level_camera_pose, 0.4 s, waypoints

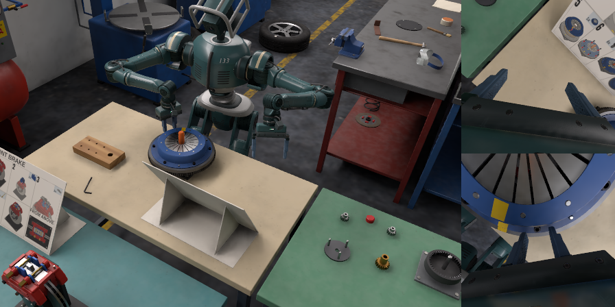R -222 1184 1612, 0 100 0, -80 0 -60, 40. L 204 1059 1294, 0 91 -42, -100 0 -1, 110. Base. Camera 1277, 3 63 77, 100 -5 0
R444796653500600500420500440040 L551765573500591458400500499110 B500500500

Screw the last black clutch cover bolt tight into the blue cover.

R442775653499600499418499443040
